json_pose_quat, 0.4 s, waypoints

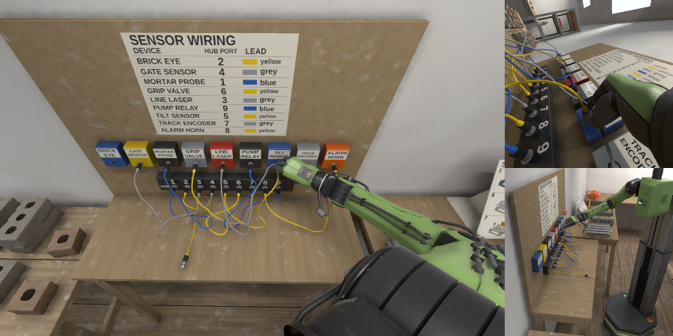R 515 -425 1064, 84 -7 -53, 46 62 64, 3, tips 14 33 125, 16 57 126, 6 45 63, -10 43 56. Base. Head -34 46. Camera 117 -47 1625, 58 -39 -72, -56 -83 0
{"arm": {"position": [0.515, -0.425, 1.064], "rotation": [0.448, 0.398, 0.780, 0.181], "gripper": 0.003, "thumb": [0.014, 0.033, 0.125], "index": [0.016, 0.057, 0.126], "middle": [0.006, 0.045, 0.063], "ring": [-0.010, 0.043, 0.056]}, "base": [0.000, 0.000, 0.000], "head": [-0.599, 0.800]}

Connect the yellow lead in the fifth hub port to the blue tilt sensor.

{"arm": {"position": [0.514, -0.424, 1.065], "rotation": [0.448, 0.396, 0.781, 0.181], "gripper": 0.017, "thumb": [0.015, 0.024, 0.125], "index": [0.015, 0.070, 0.125], "middle": [0.007, 0.043, 0.073], "ring": [-0.010, 0.040, 0.066]}, "base": [0.000, 0.000, -0.001]}
